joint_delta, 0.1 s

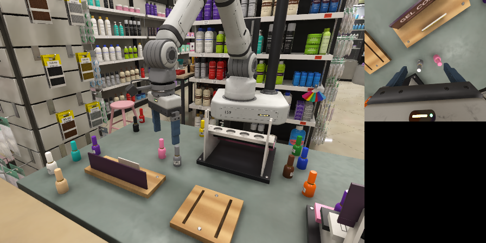R joints 21 35 100 1 46 17, 571 -194 109, -1 1 -100, -62 -79 0, 96. Torso joints 487. Base. Camera 1072 13 366, -88 -27 -38, -29 96 -1

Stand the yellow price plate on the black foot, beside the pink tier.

R528561406494529321500 B500500500
